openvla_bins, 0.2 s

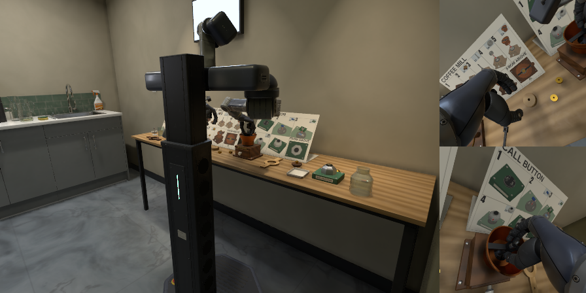R 179 -83 1498, 16 94 31, 92 -25 29, 21, tips 13 27 124, 24 63 125, 6 65 125, -10 43 56, -22 42 51. L -59 -158 1598, 2 96 26, -72 20 -66, 41, tips 14 -18 124, 24 -75 125, 6 -75 125, -10 -40 66, -22 -39 59. Base. Camera 473, -3 -96 -27

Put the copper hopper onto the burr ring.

127 126 130 137 134 108 99 129 126 128 128 130 128 128 128 128 128 126 133 128 127 131 128 128 128 128 128 128 111 128 128 128 128 128 128 128 128 128 128 128 128 128 128 128 128 128 128
